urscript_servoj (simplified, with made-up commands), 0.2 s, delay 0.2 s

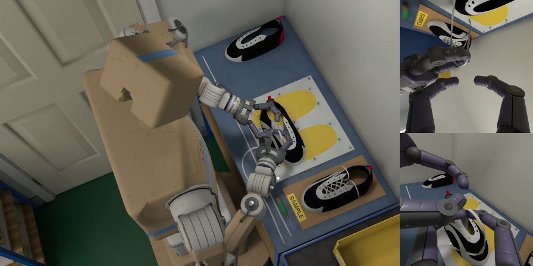R joints -6 10 -33 105 -17 -21 90, 376 21 166, 63 72 -30, 77 -63 10, 0, tips 0 -7 130, 0 5 131. L joints 36 36 -96 121 33 -35 -56, 366 17 211, 67 -66 -34, 70 71 -1, 26, tips 0 21 130, 0 -21 131. Torso joints 622. Base. Camera 51 -580 1660, 5 43 -90, 92 -37 -12
right: servoj([-0.0971, 0.1660, -0.5724, 1.8334, -0.2979, -0.3653, 1.5771])
right: rq_move(255)
right: set_thumb([0.000, -0.007, 0.130])
right: set_index([0.000, 0.005, 0.131])
left: servoj([0.6280, 0.6275, -1.6781, 2.1033, 0.5691, -0.6158, -0.9845])
left: rq_move(203)
left: set_thumb([0.000, 0.021, 0.130])
left: set_index([0.000, -0.021, 0.131])
set_torso([0.622])
set_base([0.000, 0.000, 0.0000])

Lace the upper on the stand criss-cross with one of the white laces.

right: set_thumb([0.000, -0.002, 0.127])
right: set_index([0.000, -0.004, 0.125])
left: servoj([0.6166, 0.6602, -1.6801, 2.1571, 0.5889, -0.6258, -1.0173])
left: rq_move(202)
left: set_thumb([0.000, 0.022, 0.131])
set_base([0.000, 0.000, -0.0001])
